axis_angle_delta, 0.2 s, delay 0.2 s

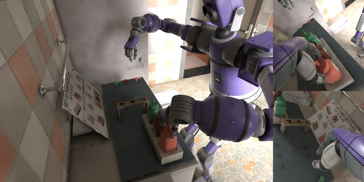R 394 -361 1066, 0 0 -100, 84 54 0, 10, tips 15 29 124, 15 65 125, 6 43 74, -10 40 65. L 466 177 987, 0 1 -100, 20 98 1, 50, tips 15 -14 124, 24 -79 125, 6 -79 125, -10 -41 59. Base. Camera 744 548 1497, -30 -76 -57, -92 40 -5

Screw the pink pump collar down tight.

right position: 0.0 0.0 0.0; gripper: 1.0; thumb: 0.0 0.0 0.0; index: 0.0 0.0 0.0; middle: 0.0 0.0 0.0; ring: 0.0 0.0 0.0
left position: -0.1 -0.1 0.1; rotation: -0.01 0.00 1.00 47.8; gripper: 5.0; thumb: 0.0 0.0 0.0; index: 0.0 -0.1 0.0; middle: 0.0 0.0 0.0; ring: 0.0 0.1 0.6
base: 0.0 0.0 0.0
